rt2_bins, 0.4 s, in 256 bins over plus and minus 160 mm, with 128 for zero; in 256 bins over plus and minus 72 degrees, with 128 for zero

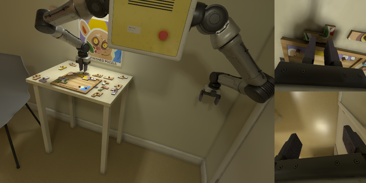R 325 -442 807, 0 0 -100, 0 -100 0, 94. L 380 504 807, 0 0 -100, 1 -100 0, 22. Base. Camera -719 -86 1340, 87 11 -49, 21 -97 14

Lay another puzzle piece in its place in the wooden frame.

0 128 128 128 128 128 128 0 128 128 111 128 128 128 194 128 128 128
